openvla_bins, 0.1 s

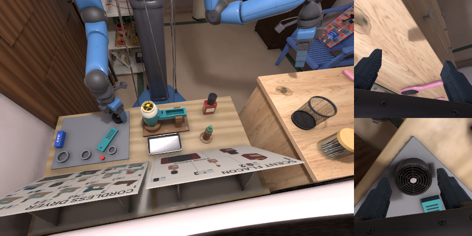R -283 -16 747, -1 51 86, 87 43 -25, 73. L 508 -250 639, 37 64 68, 53 -74 41, 94. Base. Camera 1461, 1 -51 -86

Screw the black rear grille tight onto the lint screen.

128 130 131 128 128 128 198 128 128 128 128 128 128 255 128 128 128
